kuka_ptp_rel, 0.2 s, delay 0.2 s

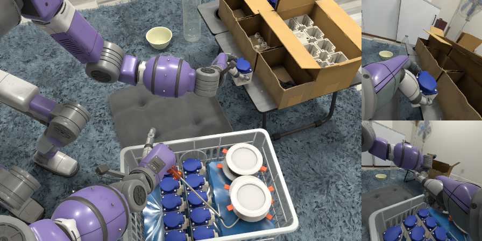R joints 124 15 -128 89 -144 -9 -121, 463 130 360, -28 37 -89, 32 91 27, 0, tips 71 93 79, 22 36 64, 5 35 57, -12 35 59. L joints 56 15 15 73 -49 -70 149, 543 560 329, 56 55 -61, 70 -72 0, 64, tips 16 -5 125, 21 -80 125, 4 -88 126, -12 -83 121. Torso joints 22. Camera 751 -225 1166, -29 50 -82, 89 44 -4

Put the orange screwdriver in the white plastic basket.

R: PTP_REL {A1 0.08, A2 -0.47, A3 -0.39, A4 -0.36, A5 -0.28, A6 -0.15, A7 -0.19}
L: PTP_REL {A1 0.45, A2 0.17, A3 -0.03, A4 -0.92, A5 -0.09, A6 0.37, A7 0.28}
L: GRIP(48.7)
